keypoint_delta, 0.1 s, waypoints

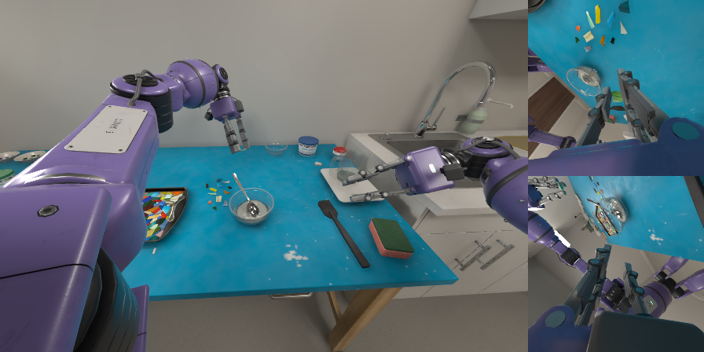R 220 260 328, -94 34 0, 23 64 -73, 30. L -97 280 604, 29 86 -42, 15 39 91, 19. Camera 439, 0 57 82, 100 0 0

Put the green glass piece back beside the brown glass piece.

R512505511498488508492485504 L525498501508491486513491496
